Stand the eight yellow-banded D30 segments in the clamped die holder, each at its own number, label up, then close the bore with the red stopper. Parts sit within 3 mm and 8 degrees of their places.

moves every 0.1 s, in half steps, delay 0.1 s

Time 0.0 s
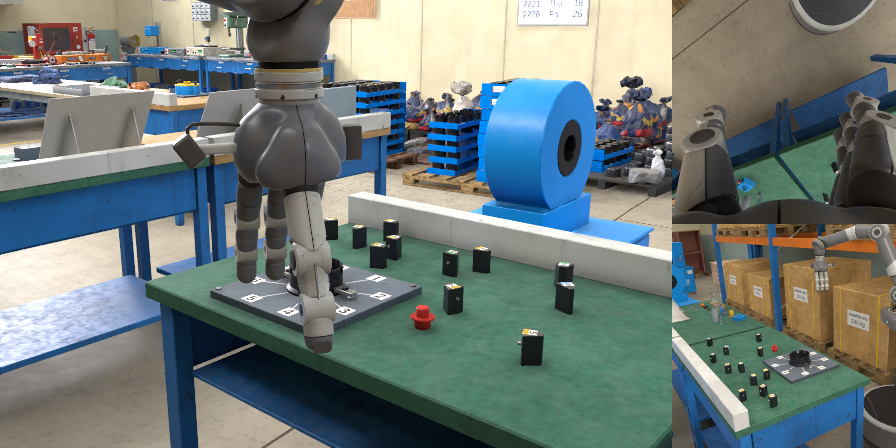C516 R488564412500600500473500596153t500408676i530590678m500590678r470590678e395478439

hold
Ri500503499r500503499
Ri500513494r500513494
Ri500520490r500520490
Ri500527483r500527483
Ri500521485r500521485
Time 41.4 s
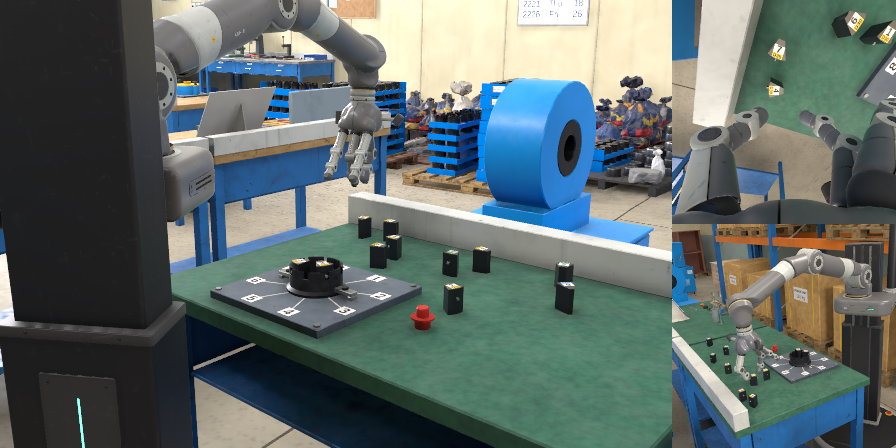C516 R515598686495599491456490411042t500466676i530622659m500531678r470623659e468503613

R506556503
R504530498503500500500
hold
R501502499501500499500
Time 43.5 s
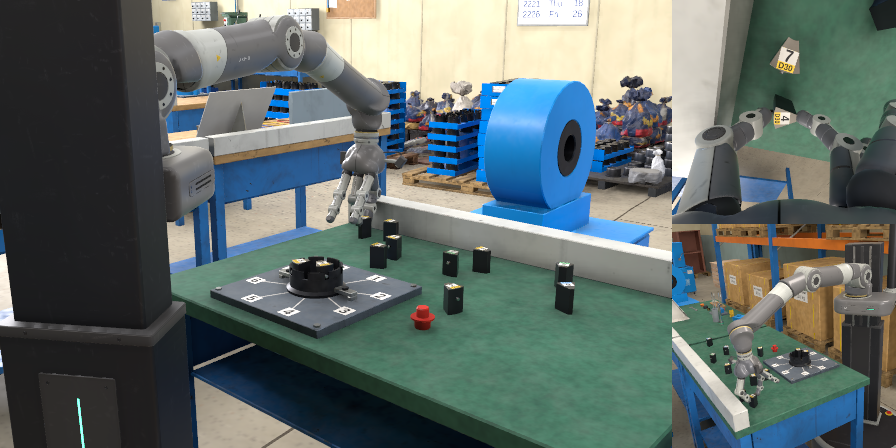C516 R516617687496600492456491411030t500473676i530625656m500526678r470620661e469513614

Rt500505498i500497503m500492497r500502498
Rt500509497i500493506m500486495r500498501
R500498500t500511496i500493506m500483494r500495504
R500490500t500510497i500492506r500494505
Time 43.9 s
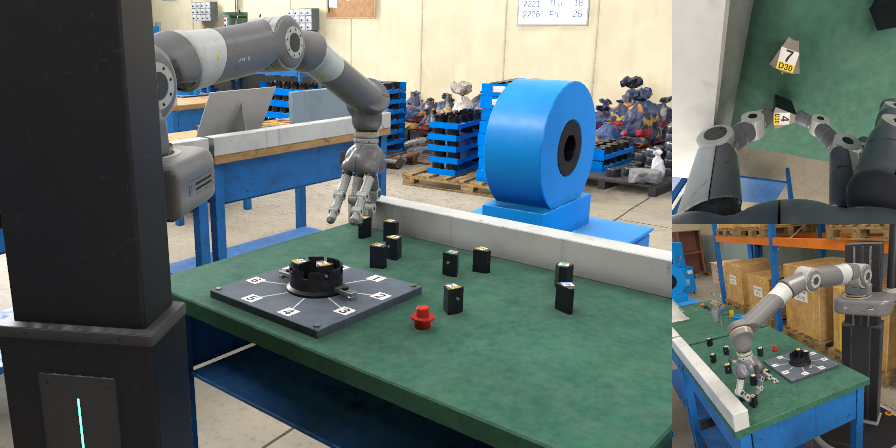C516 R516617687496600492456491411027t500474675i530619661m500524677r470615665e469513614

R499478499500498500500t500511497i500492506m500484495r500496503
R497448492500492500500i500492506r500497502
R495420482500484500500i500492505r500497502e501420482
R489416462500468500500i500492505r500497502e498394470
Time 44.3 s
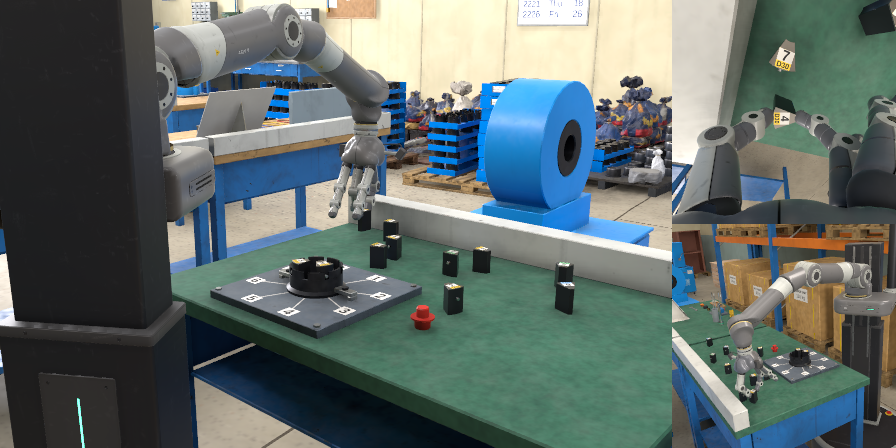C516 R516607685497600492461492408027t500475675i530610668m500524677r470610669e469503612

R480430443500452500500i500492505r500497502
R477444431499442501500i500492505
R477462420497432500500
R475478410499422501500
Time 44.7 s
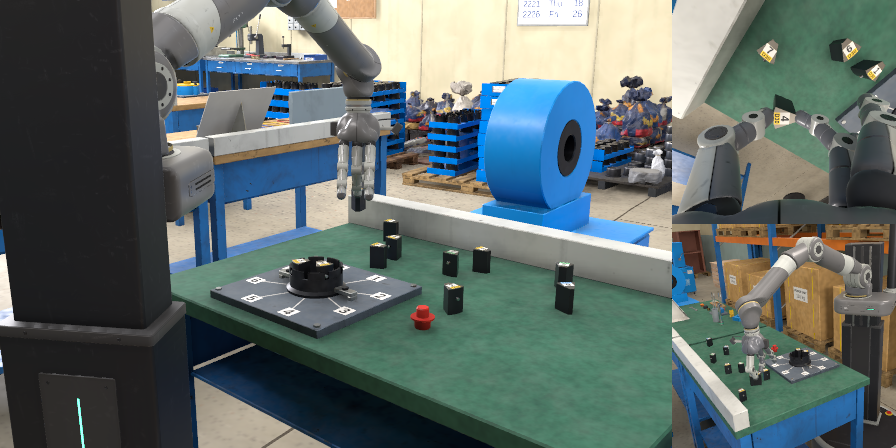C516 R511596670501600492504492400027t500475676i530600674m500524677r470607671e467478602

R472488399499416501500
R469492390497410500500e499420425
R466496385497402500500e502426419
R466498379499396501500e501430412
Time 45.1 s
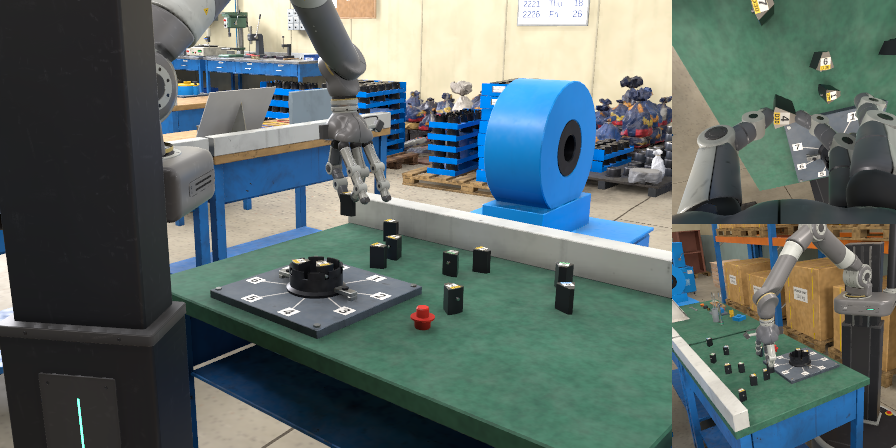C516 R505594647507600494568491427027t500475676i530599675m500524677r470607671e466459585

R464498372499394501500e499436408
R464498369499394501500e498442407
R466498374499396501500e496450408
R466500382497402500500e496462414
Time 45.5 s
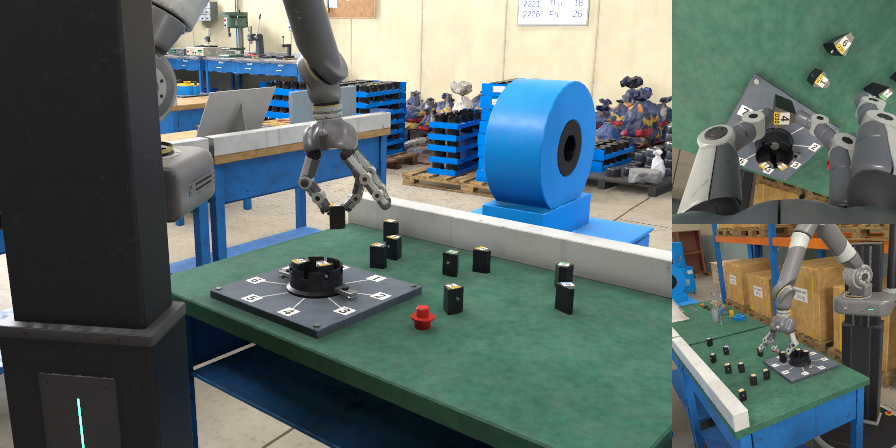C516 R498594619509600501600491500027t500475676i530599675m500524677r470607671e465446565

R469500388497408500500
R473498400499416501500
R476498411499426501500
R478500416499430501500
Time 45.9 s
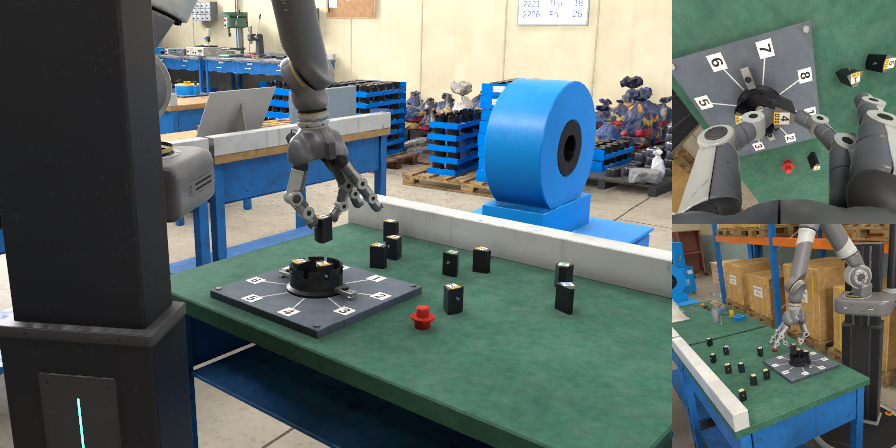C516 R491594596508600506578490561027t500475676i530599675m500524677r470607671e463440548

R481500421499434501500
R482500425499438501500
R484500438499450501500
R489500462499468501500
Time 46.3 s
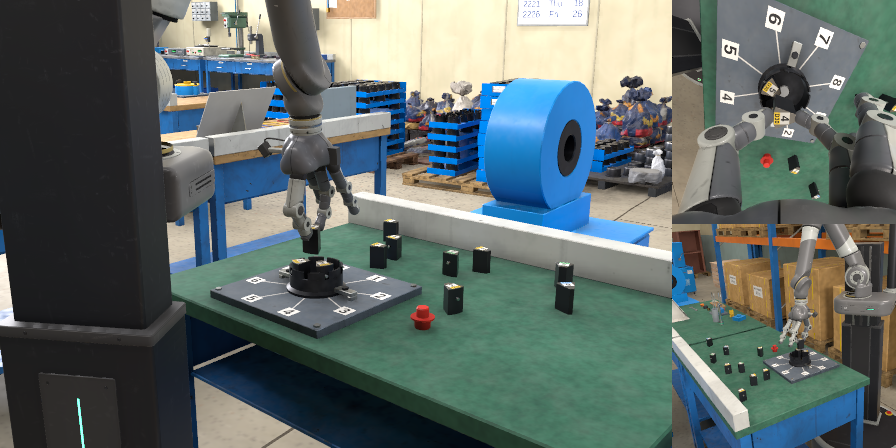C516 R487594580504600509542490590027t500475676i530599675m500524677r470607671e462438534

R494504480499484501500
R497512494499494501500
R499516499
hold
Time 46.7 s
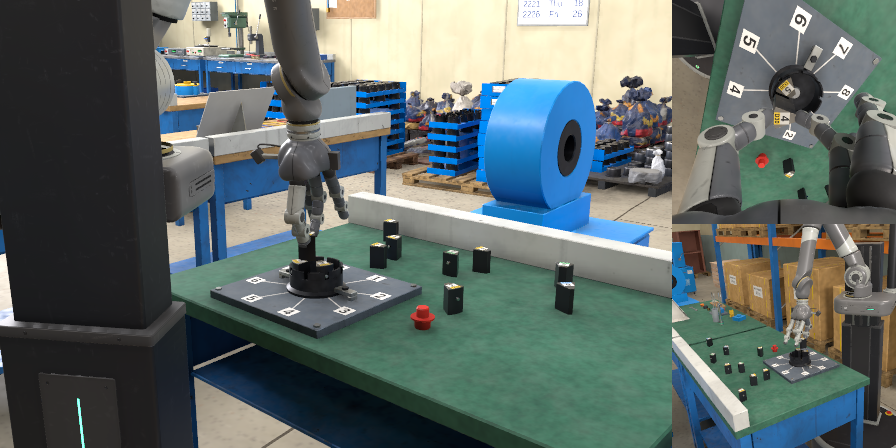C516 R486597578503600509535491593027t500475676i530599675m500524677r470607671e465439534

R500500500
R500498500
hold
hold
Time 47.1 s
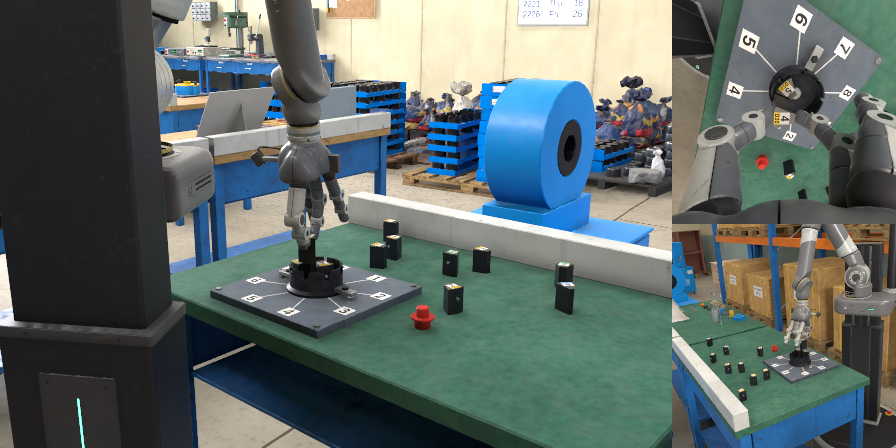C516 R486597578503600508536491593027t500475676i530599675m500524677r470607671e465439534

hold
R500500500499500499500
R500506500496500499500
R499508501
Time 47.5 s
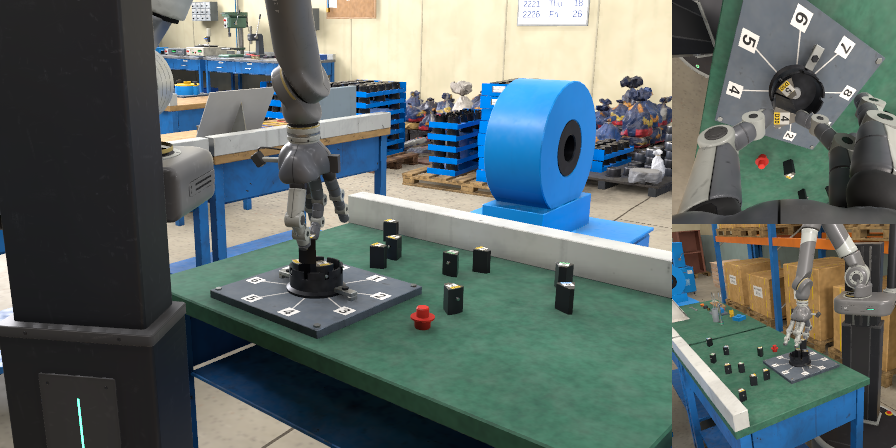C516 R486598578503600507536492593027t500475676i530599675m500524677r470607671e465439536

R499508501e513508504
R500508500e514508502
R501508501e509508508
R500508503e506506511
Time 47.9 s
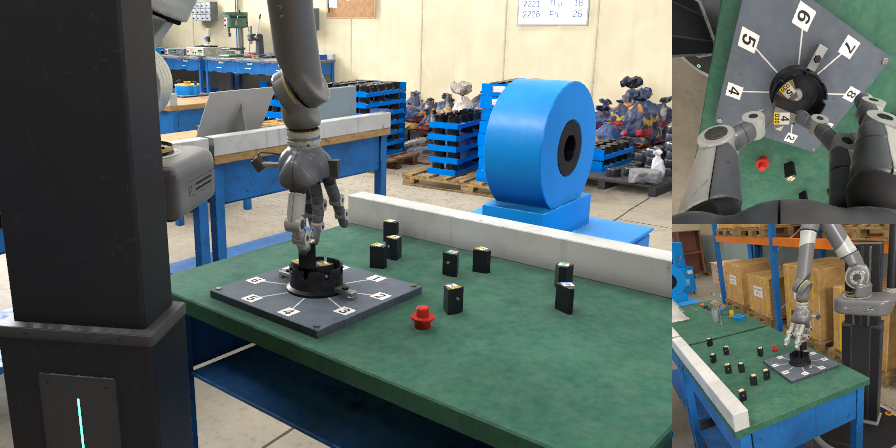C516 R487600578503600507536493593027t500475676i530599675m500524677r470607671e468441537

R500508500e506506511
R500508500e506506511
R500510500e506506511
R500508500e505508510
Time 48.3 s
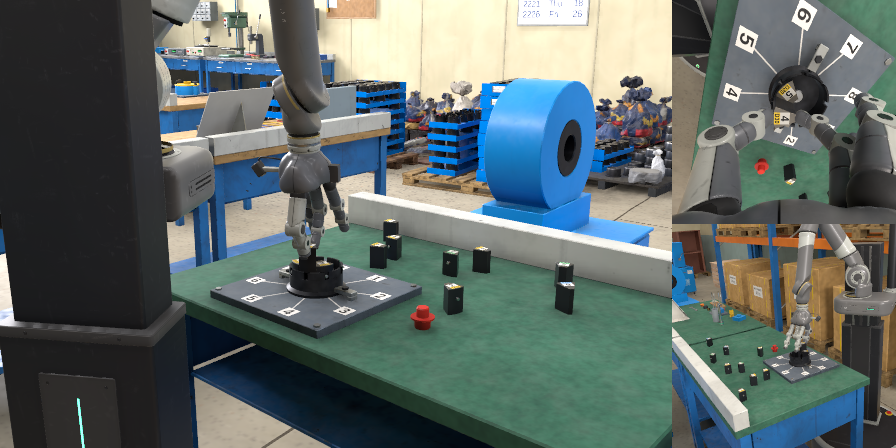C516 R486602578503600507536493593027t500475676i530599675m500524677r470607671e469442540

R500508500e506506511
R500508500e506508511
R500508500e505506513
R500508500e505506513
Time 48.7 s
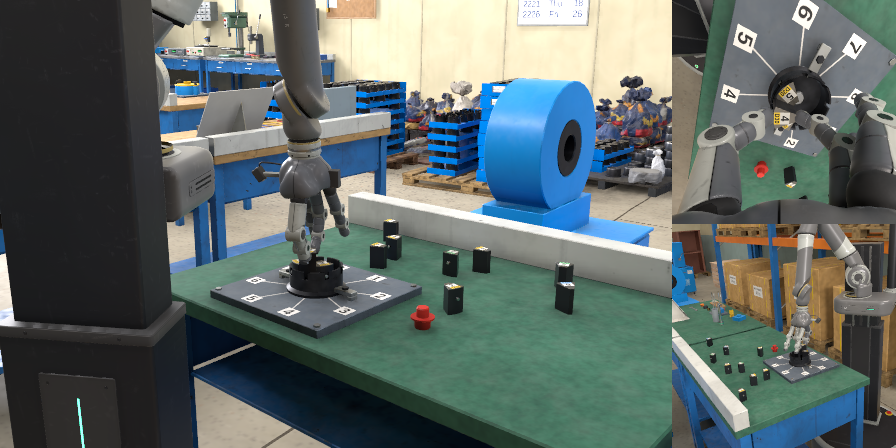C516 R487605578503600507536493593027t500475676i530599675m500524677r470607671e471443542

R500508500e505506513
R500508500e503506514
R499508499e503506514
R500508500e503506514
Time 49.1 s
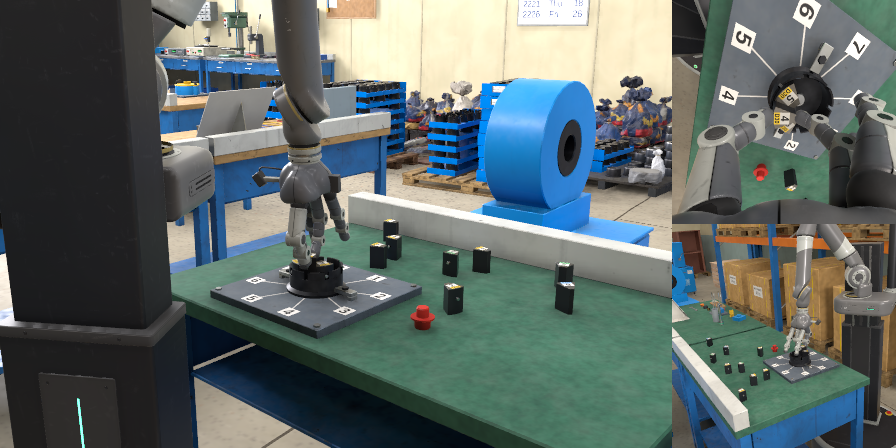C516 R487607578503600507536493593027t500475676i530599675m500524677r470607671e472444545

R500510500e503506514
R499508501e502506513
R499508499e502506516
R499508499e502508516
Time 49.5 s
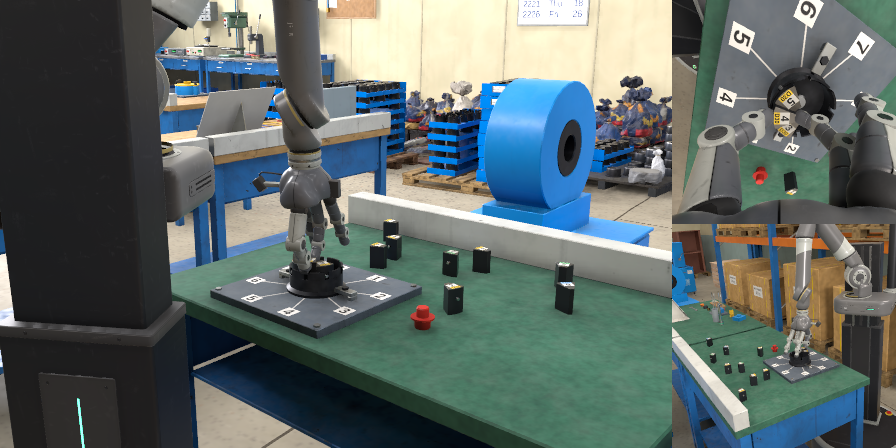C516 R487609578503600507536493593027t500475676i530599675m500524677r470607671e473445549

R500508500e502506516
R500506500e502506513
Re500504506
hold
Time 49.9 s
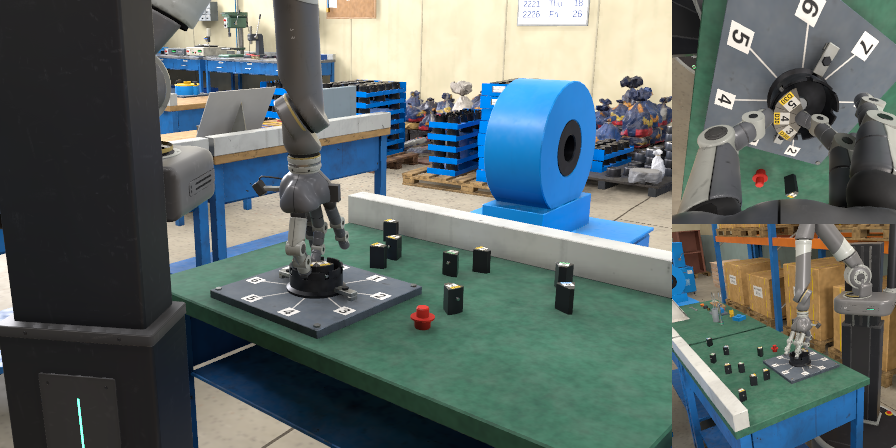C516 R486611578503600506536493593027t500475676i530599675m500524677r470607671e473446551

hold
Rt500509497m500487496
Rt500503499m500495499
Rt500499500m500501500
Rt500498500m500502500
Rt500498500
hold
R500498500
